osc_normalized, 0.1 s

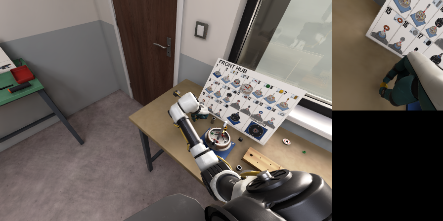R 458 -429 30, 0 2 -100, 19 -98 -2, 1, tips 15 36 124, 16 60 126, 7 44 69, -10 41 61, -21 40 55. Base. Head -27 46. Camera 68 -41 653, 61 -31 -73, -45 -89 0

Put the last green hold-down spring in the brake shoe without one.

[-0.007, 0.000, 0.002, 0.029, -0.146, -0.001, 1.00, 0.000, 0.000, 0.000, 0.000, 0.000, 0.000, 0.000, 0.000, 0.000, 0.000, 0.000, 0.000, 0.000, 0.000, 0.000, 0.000, 0.000, 0.000, 0.000, 0.000]
